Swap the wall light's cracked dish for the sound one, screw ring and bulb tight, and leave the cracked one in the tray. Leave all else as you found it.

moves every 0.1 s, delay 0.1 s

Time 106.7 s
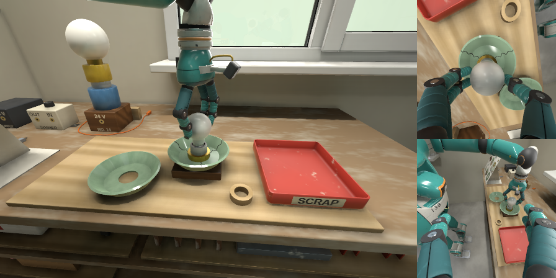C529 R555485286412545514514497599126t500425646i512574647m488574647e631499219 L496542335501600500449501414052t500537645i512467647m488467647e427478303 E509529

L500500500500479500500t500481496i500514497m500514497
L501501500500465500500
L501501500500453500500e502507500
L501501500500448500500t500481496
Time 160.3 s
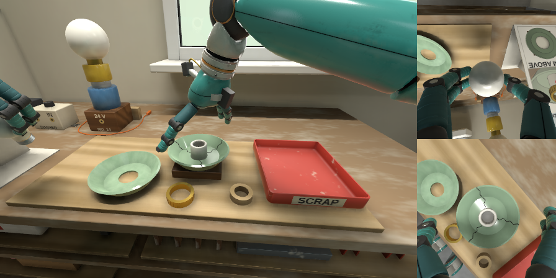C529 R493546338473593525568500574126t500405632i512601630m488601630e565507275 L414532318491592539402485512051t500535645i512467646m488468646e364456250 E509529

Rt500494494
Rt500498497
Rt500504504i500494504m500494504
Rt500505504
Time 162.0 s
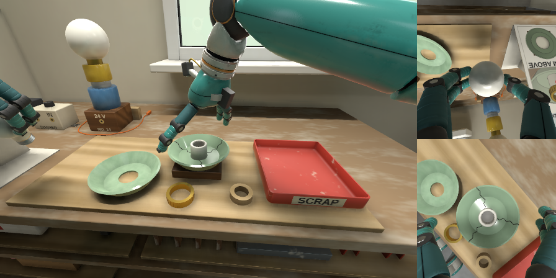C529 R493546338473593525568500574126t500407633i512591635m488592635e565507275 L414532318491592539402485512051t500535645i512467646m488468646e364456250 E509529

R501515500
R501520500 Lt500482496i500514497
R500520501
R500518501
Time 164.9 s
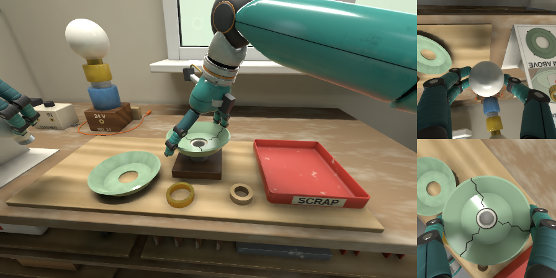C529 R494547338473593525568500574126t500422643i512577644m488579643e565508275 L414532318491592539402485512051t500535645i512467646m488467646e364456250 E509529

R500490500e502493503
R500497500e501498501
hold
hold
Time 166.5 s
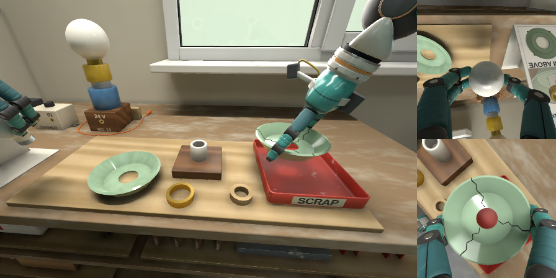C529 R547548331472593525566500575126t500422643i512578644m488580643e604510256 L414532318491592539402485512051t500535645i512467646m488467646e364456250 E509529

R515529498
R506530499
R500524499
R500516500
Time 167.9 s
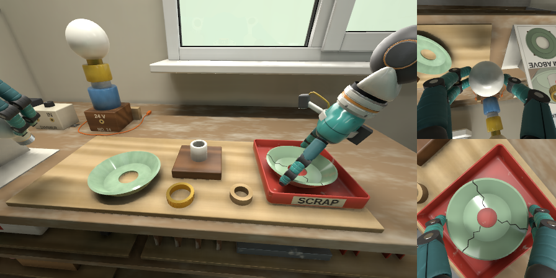C529 R551557330472593525567500575126t500418641i512581642m488583641e605513252 L414532318491592539402485512051t500535645i512467646m488467646e364456250 E509529

R491466500t500491494
R473473499
R455483498t500497498i500503498e480496521
R444492497
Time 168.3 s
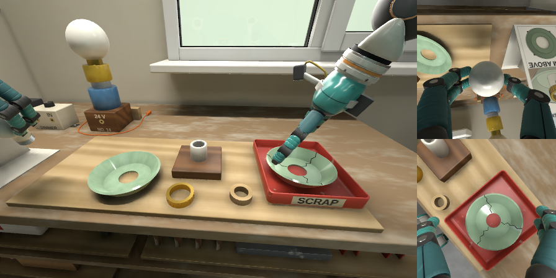C529 R539545330472593525567500575126t500410635i512589636m488590636e601509259 L414532318491592539402485512051t500535645i512467646m488467646e363456250 E509529

R439497497i500501500
R439499497
R438499497501500501500
R439500497
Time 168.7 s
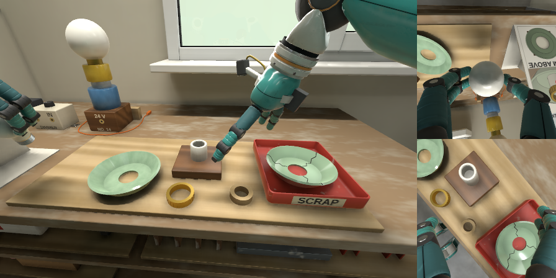C529 R512544328472593525567500575126t500409635i512590636m488590636e584511268 L414532318491592539402485512051t500535645i512467646m488467646e364456250 E509529

R439500497
R439499497e453495515
R438500497501501500500e452492513
R438502497
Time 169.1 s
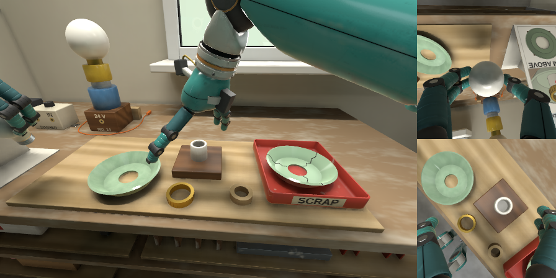C529 R485544327472593525567500574126t500409635i512590636m488590636e563509274 L414532318490592539402485512051t500535645i512467646m488467646e364456250 E509529

R439504497
R446509497500500501500
R455513497
R467513498
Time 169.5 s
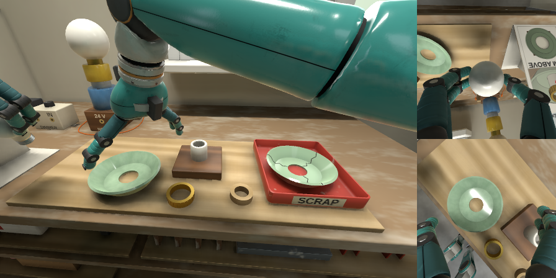C529 R461548325472593525567500574126t500409635i512590636m488590636e542507274 L414532318491592539402485512051t500535645i512467646m488467646e364456250 E509529

R478510499
R489505500
hold
R500500500
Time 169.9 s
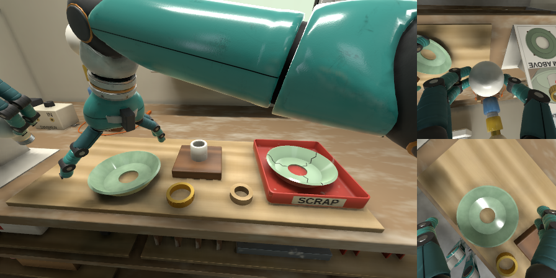C529 R455551325472592525567500574126t500409635i512590636m488590636e536506273 L414532318491592539402485512051t500535645i512467646m488467646e364456250 E509529

hold
R500501500t500498499i500502499m500502499
R500508500
R500516501
R500520500501500500500i500501499
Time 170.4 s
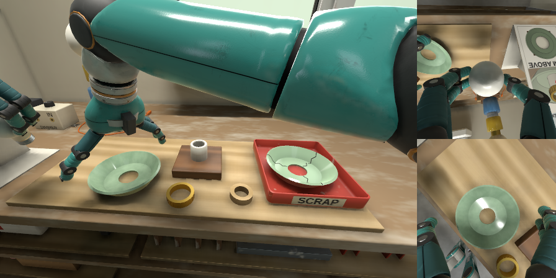C529 R455555325471592525567500574126t500407634i512591636m488592635e535508272 L414532318491592539402485512051t500535645i512467646m488467646e364456250 E509529

R500521500e501506497
R501519500
R501515501
R500510500
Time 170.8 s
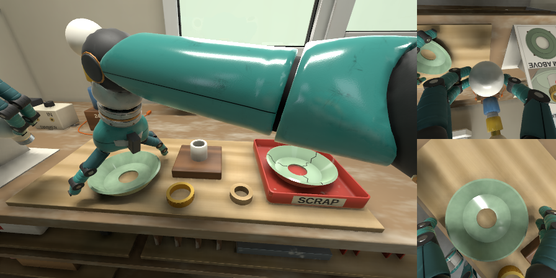C529 R455563325472592526567500574126t500407634i512592635m488592635e535510271 L414532318491592539402485512051t500535645i512467646m488467646e364456250 E509529

hold
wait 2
Rt500506504i500497502m500498501
Rt500514509i500489508m500490507
Ri500487509m500487508
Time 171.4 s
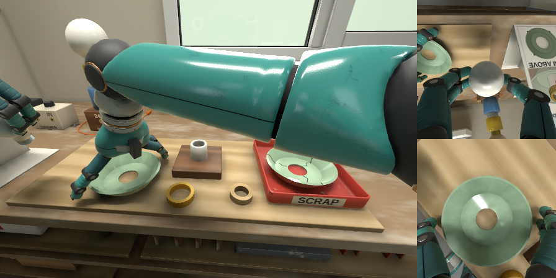C529 R455564325471592526567500574126t500410636i512591636m488591636e535510271 L414532318491592539402485512051t500535645i512467646m488467646e364456250 E509529

Rt500512507i500487508m500487508
Rt500510505i500487506m500488507
Rt500497498i500488503m500501499
Rt500498499i500499500m500499500
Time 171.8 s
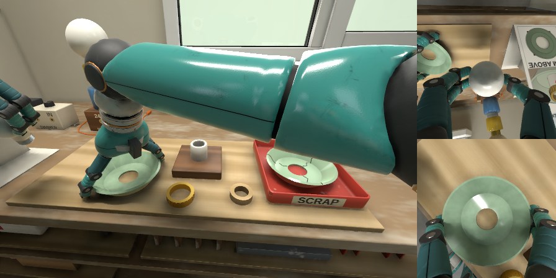C529 R455563325472592526567500574126t500420642i512577644m488581643e535510271 L414532318491592539402485512051t500535645i512467646m488467646e364456250 E509529

Rt500504502i500499501m500496502
Rt500513505i500497502m500492503
Rt500513505i500494503
Rt500513505i500491504m500490504
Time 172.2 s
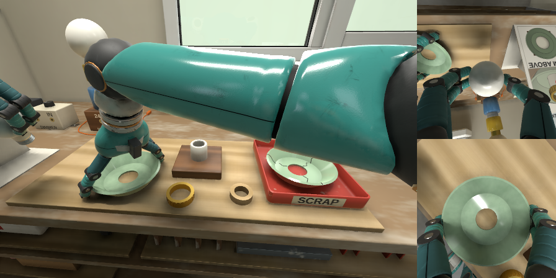C529 R455563325472592527567499574126t500421642i512577644m488579643e535510271 L414532318491592539402485512051t500535645i512467646m488467646e364456250 E509529

Rt500511504i500490504
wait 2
Ri500491504
R500498500
R501489501
R504479502
R514472504
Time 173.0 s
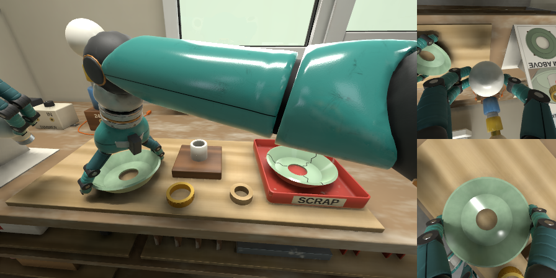C529 R456559326472592526567500574126t500421643i512577645m488579643e537509272 L414532318491592539402485512051t500535645i512467646m488467646e364456250 E509529

R525469507
R533469511
R536474512
R540483513499500500500e532495506
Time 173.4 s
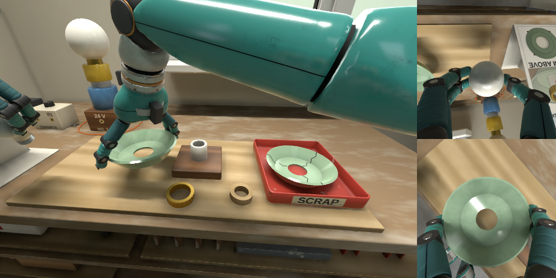C529 R469546330471592527567500574126t500421643i512577645m488579643e548507275 L414532318491592539402485512051t500535645i512467646m488467646e364456250 E509529

R542493513e533497503
R542499514
R539501513
R531501510t500511505i500492503
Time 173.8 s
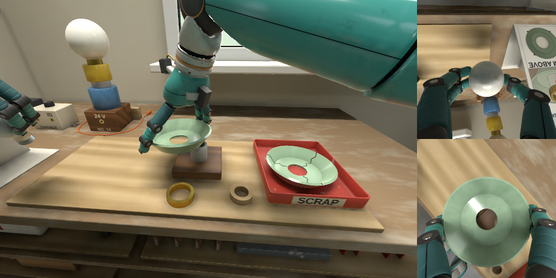C529 R487545336471592526567500574126t500421643i512577645m488579643e562507276 L414532318491592539402485512051t500535645i512467646m488467646e364456250 E509529

R522500507
R512500503
R504500501
hold
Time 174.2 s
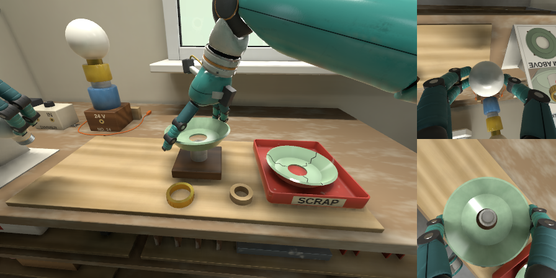C529 R493545338471592526567500574126t500421643i512578645m488579643e566507275 L414532318491592539402485512051t500535645i512467646m488467646e364456250 E509529

R500500500
hold
R500502500502500502500
R500503500503500503500
R501506500502500502500
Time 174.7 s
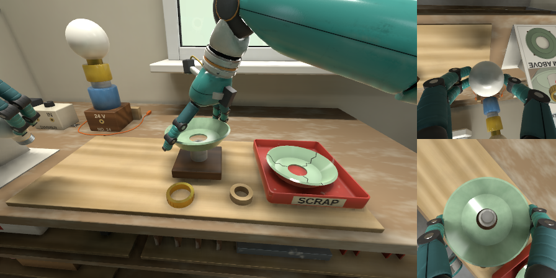C529 R493546338470591528567500574126t500421643i512578645m488579643e567509274 L414532318491592539402485512051t500535645i512467646m488467646e364456250 E509529

R500508500502500501500
R500510499
R500511500
R500515500
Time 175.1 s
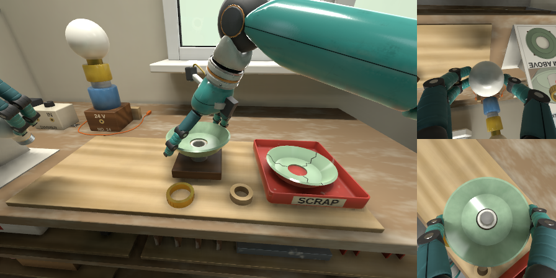C529 R493549338468590530567499574126t500421643i512578645m488579643e568511272 L414532318491592539402485512051t500535645i512467646m488467646e364456250 E509529

R500518499
R500516499i500493502
R500511500
R500506500
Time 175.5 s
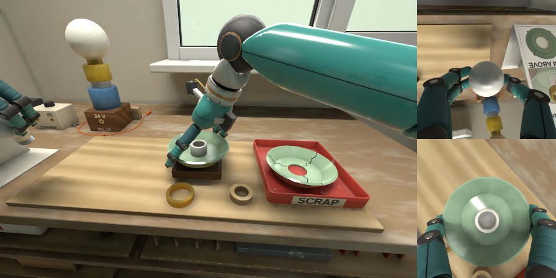C529 R493557338468590530567499574126t500421643i512578644m488579643e567514271 L414532318491592539402485512051t500535645i512467646m488467646e364456250 E509529

R500502500
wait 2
Rt500506502i500497501m500495502
Rt500499500i500499500m500500501
R500499500500500500500t500498499i500501499m500501499
R500496500t500497498i500503498m500502498
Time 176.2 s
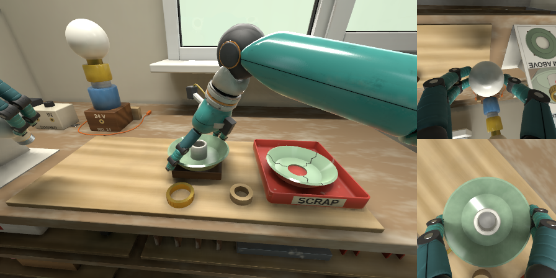C529 R493558338468590529567499574126t500420642i512578644m488581643e567514271 L414532318491592539402485512051t500535645i512467646m488467646e364456250 E509529

R500487500t500497498i500504498m500503498
R500479499501498499500t500493495i500507496m500507495e504488507
R498477492502486493500m500506496
R495480485503474487500m500503498
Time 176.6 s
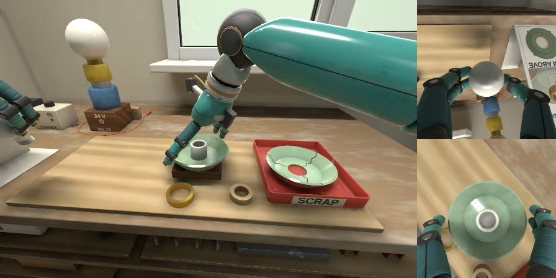C529 R493551337469590529564497577126t500415639i512583641m488585640e568509273 L414532318491592539402485512051t500535645i512467646m488467646e364456250 E509529

R494488481503465484500t500498499i500503498
R494495478503459482500
R493498477502457483500
R493498477500457484500
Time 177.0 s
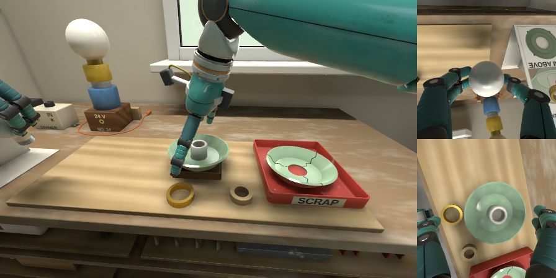C529 R491547328479596519511483598126t500412637i512587639m488587638e565501278 L414532318491592539402485512051t500535645i512467646m488467646e364456250 E509529

R493498477499456485500
R492499477497455487500
R493502478496457488500
R494504480496460490500
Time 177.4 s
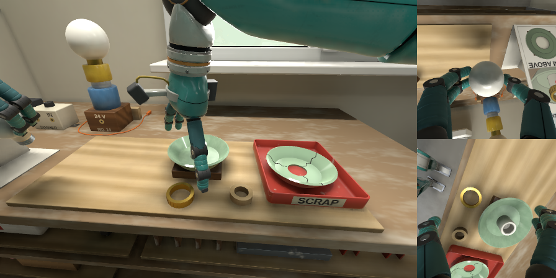C529 R488547318491599507444489582126t500412637i512587638m488587638e559495281 L414532318491592539402485512051t500535645i512467646m488467646e364456250 E509529

R495505484496468493500e488491504
R497504489496477495500
R498503494497488498500
hold
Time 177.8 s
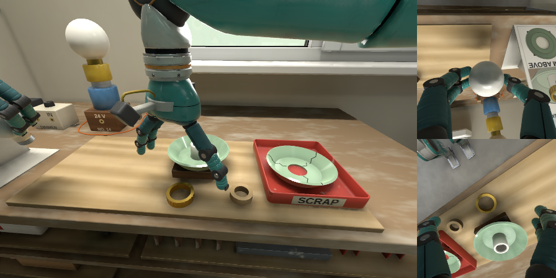C529 R486548311500600500414500551126t500412637i512587638m488587638e555492282 L414532318491592539402485512051t500535645i512467646m488467646e364456250 E509529

R500500500500500500500
hold
R500500500t500504503i500496503m500497503
R500504500t500512507i500489507m500489507
R500507501t500512507i500488507m500488507
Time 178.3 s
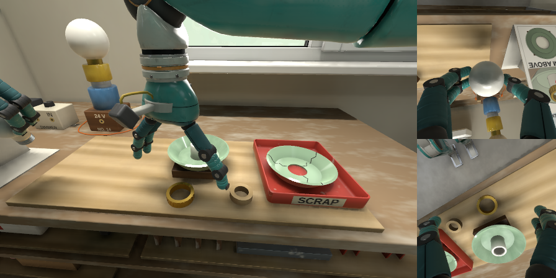C529 R486549311500600500414500550126t500415640i512584641m488584641e555493282 L414532318491592539402485512051t500535645i512467646m488467646e364456250 E509529

R500508501t500512506i500488506m500487506
R500508500t500508503i500489503m500488503
R500508500t500506502i500490502m500490502
R500508500t500505500i500487500m500487500
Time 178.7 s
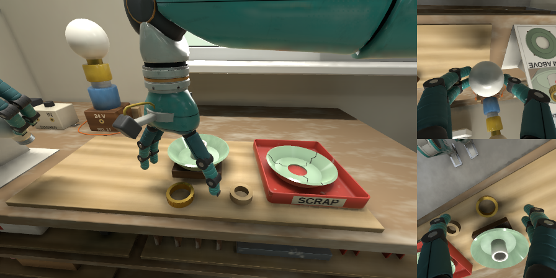C529 R486553311500600500414500550124t500428646i512569647m488569647e555494281 L414532318491592539402485512051t500535645i512467646m488467646e364456250 E509529

R500509500t500505500i500488500m500488500
R500509501t500507500i500489500m500489500
R500510501t500510500i500488500m500488500
R500510500t500510500i500488500m500488500
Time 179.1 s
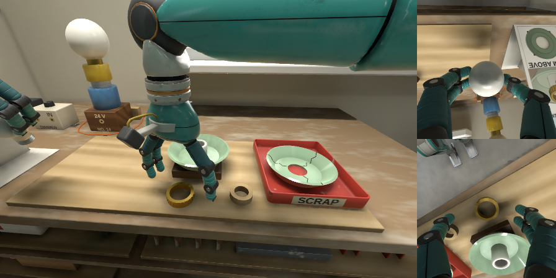C529 R486557311500600500414500551102t500436646i512555647m488555647e554496281 L414532318491592539402485512051t500535645i512467646m488467646e364456250 E509529

R500511500t500509500i500488500m500488500
R500511500t500508500i500495500m500495500
R500512500t500508499i500495500m500495500
R500511500501500500500t500509499i500496500
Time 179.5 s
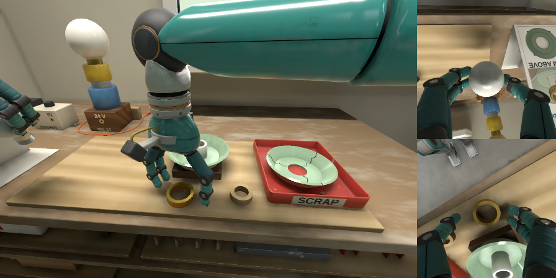C529 R486562311500600500414500550081t500447646i512545647m488545647e554499280 L414532318491592539402485512051t500535645i512467646m488467646e364456250 E509529

R500506500t500510500
Rt500501500i500497500m500497500
Rt500504501i500494500m500494500
Rt500503500i500499500m500499500
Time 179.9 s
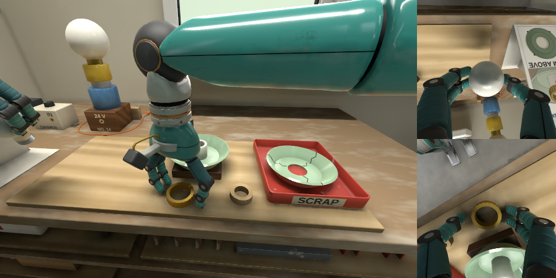C529 R486563311500600500414500550071t500453646i512541647m488541647e554499279 L414532318491592539402485512051t500535645i512467646m488467646e364456250 E509529

Rt500502500i500498500m500498500
Rt500502500i500497500m500497500
Rt500509500i500488500m500488500
Rt500512500i500488500m500488500
Rt500512500i500488500m500488500
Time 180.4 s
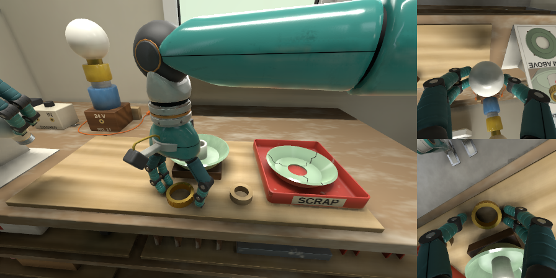C529 R486563311500600500414500550057t500460646i512534647m488534647e554499279 L414532318491592539402485512051t500535645i512467646m488467646e364456250 E509529

Rt500512500i500499500m500495500
Rt500504499i500497499m500497499
Rt500511497i500491498m500492498
Rt500517495i500483496m500485496
Rt500520494i500483495m500484495
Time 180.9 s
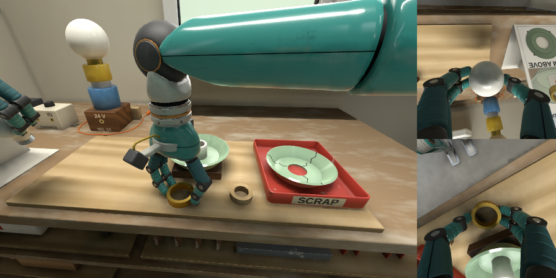C529 R486563311500600500414500550046t500467646i512530647m488529647e554500279 L414532318491592539402485512051t500535645i512467646m488467646e364456250 E509529

Rt500521494i500482495m500483495
hold
Rm500484496
R500500500
hold
R500498500
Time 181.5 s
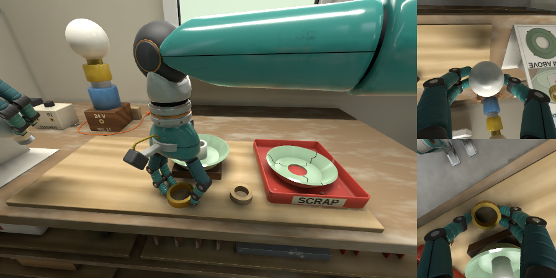C529 R486563311500600500414500550045t500467646i512529646m488528646e554500279 L414532318491592539402485512051t500535645i512467646m488467646e364456250 E509529

R500488500
R500475501500499500500
R500465502500495500500
R501463505500487500500
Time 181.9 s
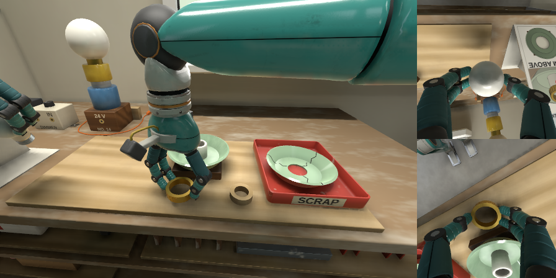C529 R486556312500600501413500549045t500467646i512529646m488528646e555495281 L414532318491592539402485512051t500535645i512467646m488467646e364456250 E509529

R503475510499471500500
R505491515499457500500
R506498518500451500500e498485504
R505497518500450500500
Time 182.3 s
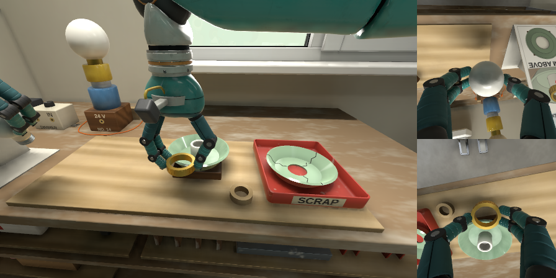C529 R488547317500600500400500501045t500467646i512529646m488528646e554488283 L414532318491592539402485512051t500535645i512467646m488467646e364456250 E509529

R505497517500450500500
R505498517500450500500
R505497518500450500500
R505497518500449500500
